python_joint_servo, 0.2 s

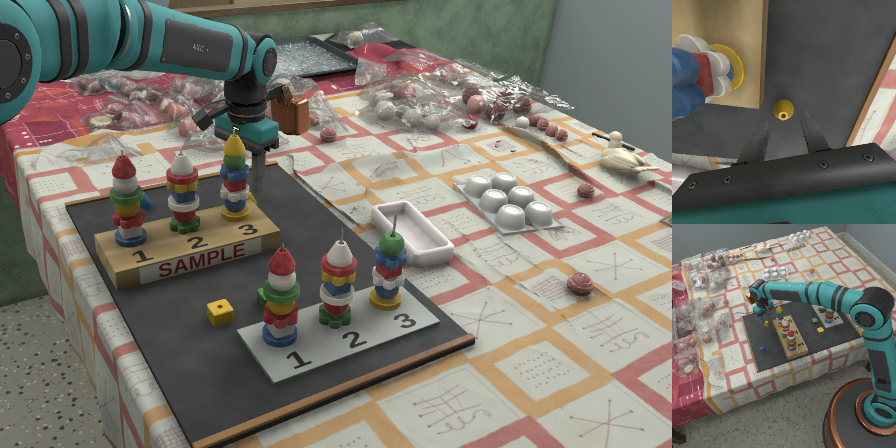R joints -48 19 91 0 70 16, 577 572 64, 0 0 -100, -54 84 -1, 42. Camera 337 -487 636, 31 80 -52, 94 -33 7
arm.servo_j([-0.838, 0.333, 1.586, -0.006, 1.220, 0.272])
arm.gripper.move(0.042)

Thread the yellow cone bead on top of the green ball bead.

arm.servo_j([-0.838, 0.338, 1.600, -0.005, 1.201, 0.272])
